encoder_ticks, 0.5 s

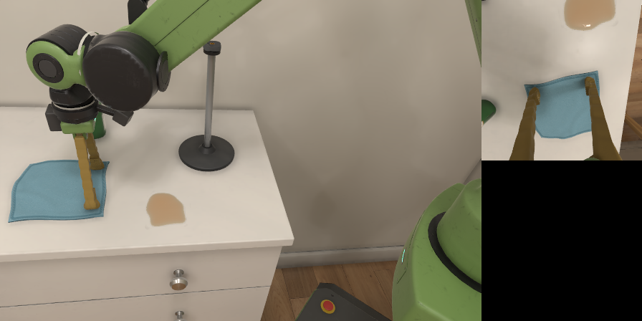R joints -29 38 133 0 89 -22, 700 355 13, 0 0 -100, -77 64 0, 96. Torso joints 169. Camera 221 599 491, 41 -66 -63, -80 -60 10
1723,2477,3559,2043,3063,1802,96,169

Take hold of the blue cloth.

1709,2446,3591,2043,3064,1843,96,169
